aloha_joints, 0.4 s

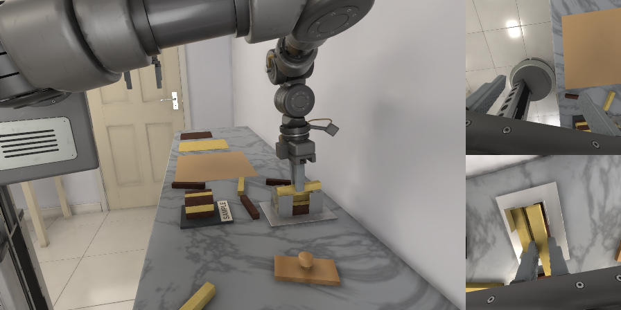R joints 104 27 -117 99 -69 4 0, 553 -233 85, 7 -5 -100, -34 -94 2, 16. L joints 157 54 -120 140 -79 43 -140, 323 344 323, 0 0 -100, 76 -65 0, 110. Torso joints 755. Base. Camera 138 -667 352, 45 84 -30, 87 -49 -3
[2.734, 0.941, -2.101, 2.450, -1.382, 0.756, -2.442, 1.00, 1.814, 0.468, -2.045, 1.721, -1.199, 0.077, 0.008, 0.15, 0.755, 0.000, 0.000, 0.000]

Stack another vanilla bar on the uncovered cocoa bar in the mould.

[2.736, 0.943, -2.100, 2.452, -1.382, 0.757, -2.441, 1.00, 1.733, 0.459, -2.061, 1.625, -1.162, 0.108, -0.070, 0.10, 0.756, 0.000, 0.000, 0.000]
